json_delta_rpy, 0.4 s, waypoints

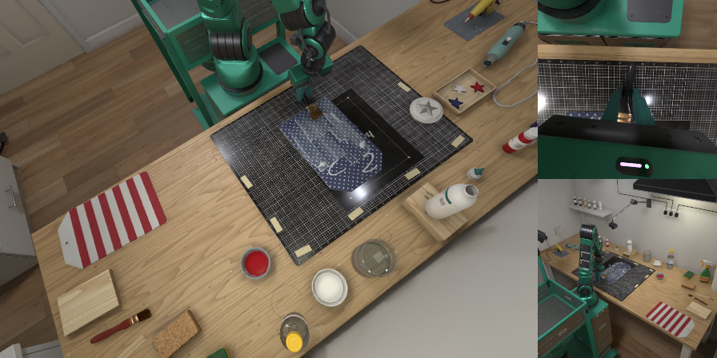R 494 68 20, -21 2 -98, 12 99 0, 25. Camera 982 -319 775, -36 13 -92, 55 83 -9

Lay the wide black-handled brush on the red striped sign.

{"arm": {"position": {"x": 0.3, "y": 0.0, "z": -0.6}, "rotation": {"roll": 0.0, "pitch": -0.1, "yaw": 0.0}, "grip": 0.12}}
